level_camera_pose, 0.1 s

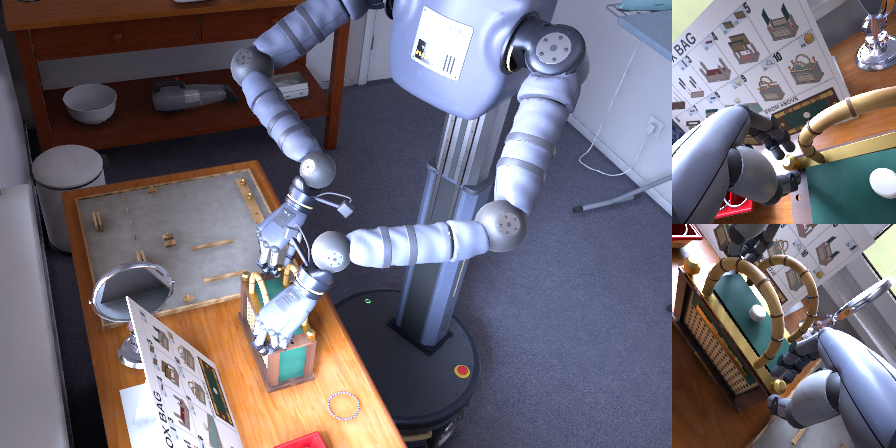R -21 1054 1036, -1 100 0, -69 0 -72, 20, tips 15 29 125, 24 64 125, 6 65 126, -10 40 62, -22 39 55. L -20 1054 837, 0 100 1, 79 -1 61, 21, tips 15 -29 124, 24 -65 125, 6 -64 126, -10 -40 62, -22 -40 55. Base. Camera 1202, 6 67 74, 100 -9 0
R495764509499600500431500428020t500500500i500500500m500500500r500500500l500500500 L495763459500600501579499561021t500500500i500500500m500500500r500500500l500500500 B500500500

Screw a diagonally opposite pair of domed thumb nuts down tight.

R495764509500600500454500411021t500501500i500501500r500500502l500500501 L495764459500600500554500584020m500501500r500500502l501502502
